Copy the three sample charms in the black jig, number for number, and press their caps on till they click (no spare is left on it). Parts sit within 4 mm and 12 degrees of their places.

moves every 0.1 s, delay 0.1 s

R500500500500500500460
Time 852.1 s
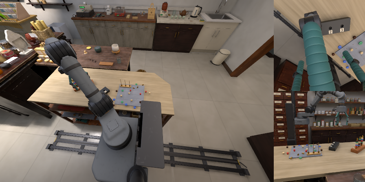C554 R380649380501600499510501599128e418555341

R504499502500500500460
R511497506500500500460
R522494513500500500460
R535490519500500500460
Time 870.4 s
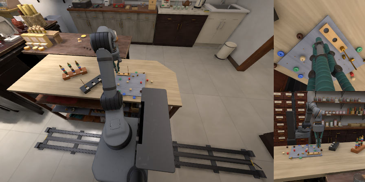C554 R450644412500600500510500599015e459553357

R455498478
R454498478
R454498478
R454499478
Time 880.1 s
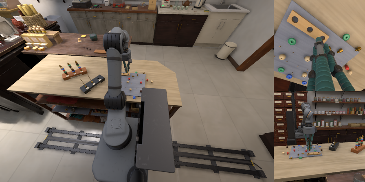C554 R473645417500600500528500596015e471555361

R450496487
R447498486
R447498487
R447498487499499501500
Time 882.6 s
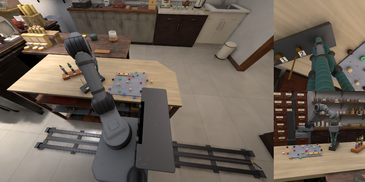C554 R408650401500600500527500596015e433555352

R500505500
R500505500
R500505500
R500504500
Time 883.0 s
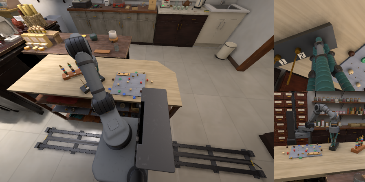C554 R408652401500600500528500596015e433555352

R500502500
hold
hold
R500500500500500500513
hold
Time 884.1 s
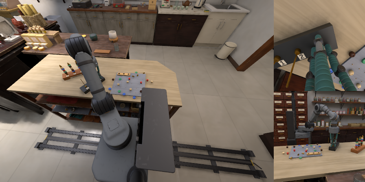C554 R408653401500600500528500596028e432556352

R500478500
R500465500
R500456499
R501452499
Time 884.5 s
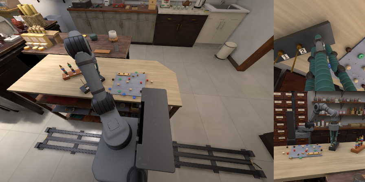C554 R408644401500600500527500596028e434553350

R505454498500501500514
R511460496499503500500
R522473493499506500500
R533489489499508499500
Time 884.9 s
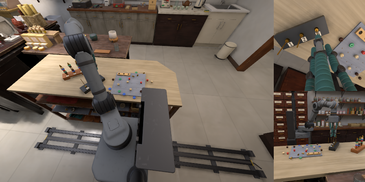C554 R411624400500600500529500596028e437550347

R542501486499510499500
R546508484500512500500
R547511484500512500500
R547511484499512499500
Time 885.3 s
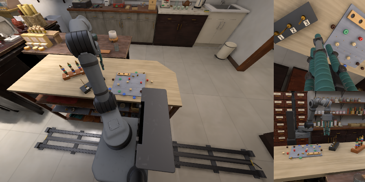C554 R428623394499600501543500590036e447544338

R546511484499512499500
R546512484499511500500
R547511483499511500500
R548511484499512499500
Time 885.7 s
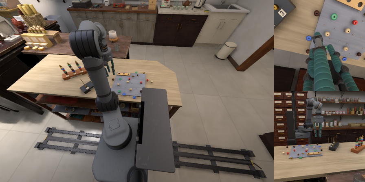C554 R448628387499600500558500581042e457541330

R547511484500512499500
R547511484500512499500
R547511483499512499500
R547511484499511499500
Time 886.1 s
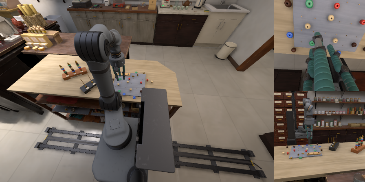C554 R469633380499600501572500569042e464539324

R547511484499511499500
R547512483499512499500
R547513484500512499500
R545514485500511499500
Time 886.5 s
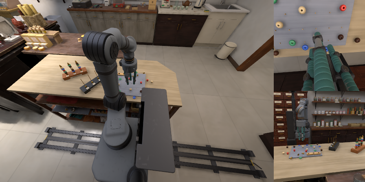C554 R489638372499600500583501555042e471539322

R538517486499510499500
R529522490499507499500
R518522494500504499500
R508517497500502499500
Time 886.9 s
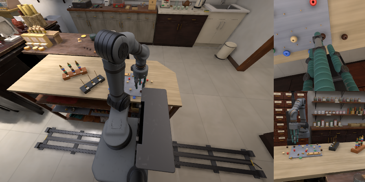C554 R506646366499600500591501543042e480539325

R502509499
R500503500
hold
hold
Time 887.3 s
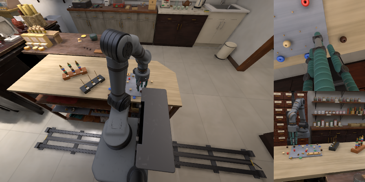C554 R508651365500600500591500541042e482540328

R499503500500500500490
R499507500
R500511500
R499514500
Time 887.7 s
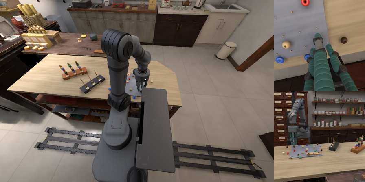C554 R508653365500600500591500541032e483540328

R499513500
R500511500
R500507500
R500504500
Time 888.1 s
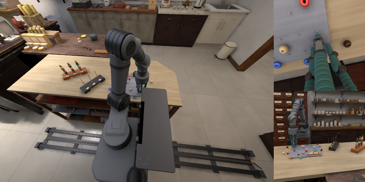C554 R508658365500600499591500541032e485541332

hold
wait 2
R500500500500500500479
hold
hold
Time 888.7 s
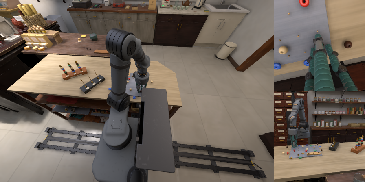C554 R508659365500600500591500541031e485542333

hold
hold
hold
hold
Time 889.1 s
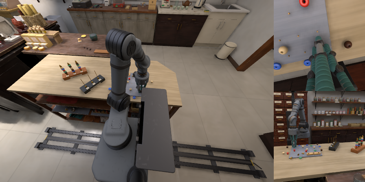C554 R508659365500600500591500541020e485542333

hold
R500497500
R500493500
R495487501
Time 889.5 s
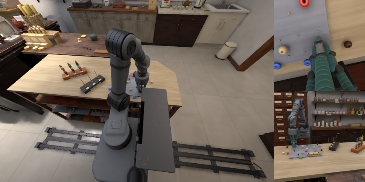C554 R508658365500600500591500541020e485541332

R487480501
R476478501
R464481503
R455485504
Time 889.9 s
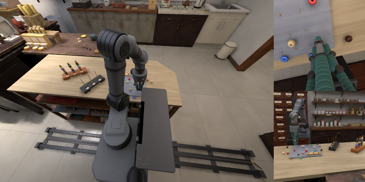C554 R502651366500600500591500541020e478540326

R451486504500500501500
R450487504
R451487504
R450487504
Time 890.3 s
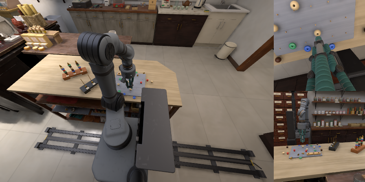C554 R482644368501600500591499541020e466539320

R450487504
R451487504
R451487504
R451487504
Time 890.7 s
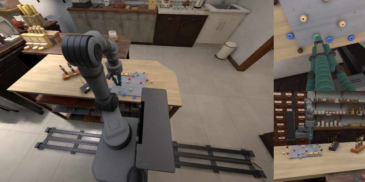C554 R460638370501600500591499541020e457539316

R451487504
R450487504
R451487504
R451487504
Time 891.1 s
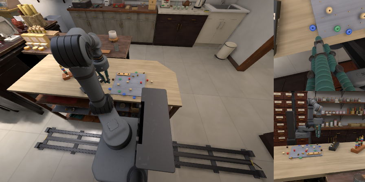C554 R439632371501600500591499541020e449539317

R451487504
R451487504
R450487504
R451487504
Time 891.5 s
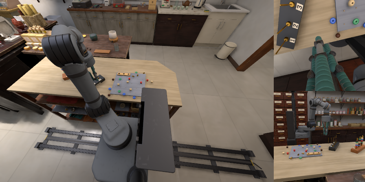C554 R417626373501600500591499541020e440541321

R451487504
R455489504500500502500
R461493503
R473497503
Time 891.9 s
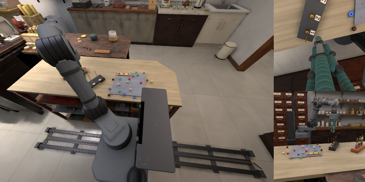C554 R396621375501600500591499540020e428544327

R486501502
R495502501
hold
R500500500
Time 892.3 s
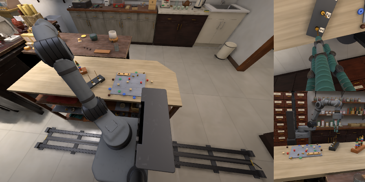C554 R388620376500600500591500541020e424547329

hold
hold
R500504501
R500508501
R500513500
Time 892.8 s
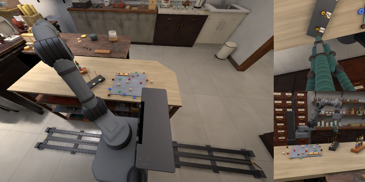C554 R388621376500600500591500540020e423547329

R500518500
R500522500
R499525500
R499531500
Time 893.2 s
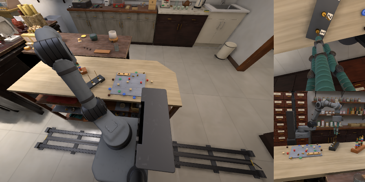C554 R388629376500600499591500540020e423547329

R500537500
R500536500
R500530501
R500519500
